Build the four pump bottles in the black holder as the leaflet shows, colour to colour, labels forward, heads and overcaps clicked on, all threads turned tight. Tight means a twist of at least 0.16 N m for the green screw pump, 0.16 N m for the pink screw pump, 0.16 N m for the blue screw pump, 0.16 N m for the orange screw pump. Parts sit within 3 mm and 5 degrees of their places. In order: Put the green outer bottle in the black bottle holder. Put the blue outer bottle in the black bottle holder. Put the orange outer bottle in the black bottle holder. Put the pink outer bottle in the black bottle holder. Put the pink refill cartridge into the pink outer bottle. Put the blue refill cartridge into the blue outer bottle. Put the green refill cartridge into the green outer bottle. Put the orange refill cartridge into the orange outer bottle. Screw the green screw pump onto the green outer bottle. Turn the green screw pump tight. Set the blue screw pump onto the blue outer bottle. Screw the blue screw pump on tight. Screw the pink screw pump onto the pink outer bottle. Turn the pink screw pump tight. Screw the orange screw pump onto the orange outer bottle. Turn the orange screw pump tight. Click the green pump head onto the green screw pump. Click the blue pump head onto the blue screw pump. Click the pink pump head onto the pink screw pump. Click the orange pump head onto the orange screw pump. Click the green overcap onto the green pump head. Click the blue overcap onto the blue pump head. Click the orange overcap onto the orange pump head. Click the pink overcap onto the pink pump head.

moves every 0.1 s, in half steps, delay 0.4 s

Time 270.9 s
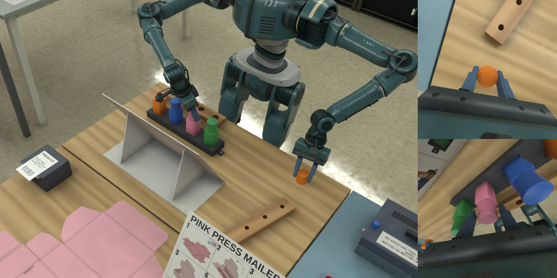C544 R493775563531594515456500590051e451711624 L582784504482594471416500554039e655699540

R496452500 L399466569500516500500
R484432505 L399468571500518500500
R466424510 L399468571500520500500
R439432517 L398468573500520502500e382486466
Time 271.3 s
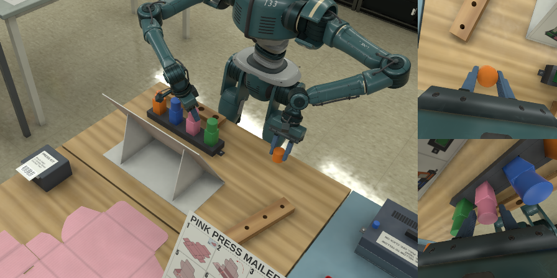C544 R493775563531594515456500590051e451711624 L564775517479594473421500562039e646699533

R413452524 L398470573502518502500
R401468527 L397474571502518500500
R395478529 L397476571500520500500
R397484529 L398476573500520502500e378484510
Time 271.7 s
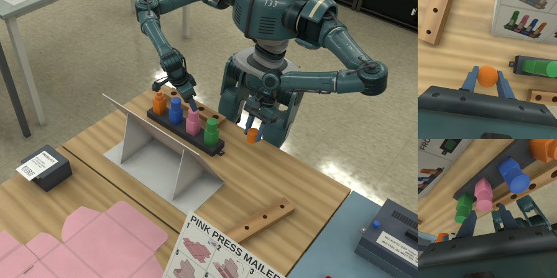C544 R490762564531594515456500590051e448704626 L542768532476594476430501572039e624698522

R403488527 L398478573500520502500e383486520
R421490520 L398480575500520500500
R445494515500500502500 L400482573500518500500
R472496507 L398484573500518502500
